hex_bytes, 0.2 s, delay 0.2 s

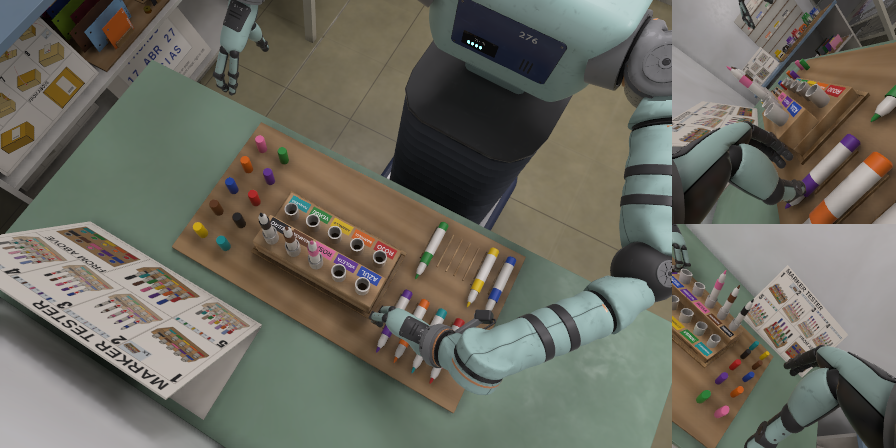R -159 666 520, 0 100 0, -54 0 -84, 81, tips 13 -10 103, 18 89 104, 3 90 105. L 86 862 120, -16 98 7, 85 18 -49, 26, tips 12 -20 105, 18 -59 105, 4 -59 105. Base. Camera 922, -2 94 34, 100 2 0

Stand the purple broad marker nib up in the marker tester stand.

8008008008008008000008008008008008008008008008008067FB7FE80480C7FFAB5800800800800800800800800800800800800
